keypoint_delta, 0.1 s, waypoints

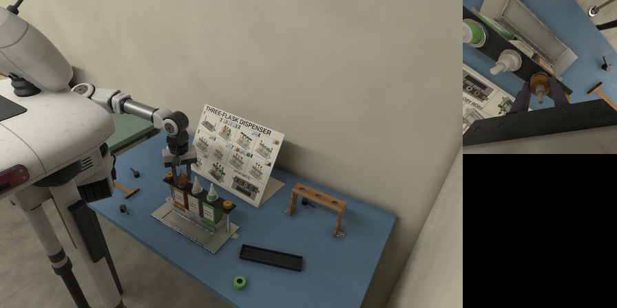R -185 697 887, -1 100 0, -96 -1 -27, 37. Base. Camera 852, -1 56 83, 100 1 0

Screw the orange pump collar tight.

R501499499495501471504500531 B500500500
